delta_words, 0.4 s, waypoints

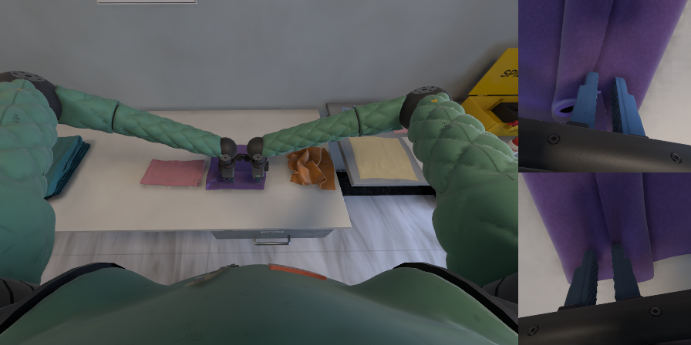R -4 749 462, 0 100 -1, 1 1 100, 16. L -128 750 462, -1 100 0, 0 0 -100, 16. Base. Head 0 56. Camera 1578, 0 84 55, 100 0 0

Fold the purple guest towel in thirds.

R down 1 away 47 tipaway 0 close 3 L left 47 down 1 away 42 tipaway 0 B500500500 E500500
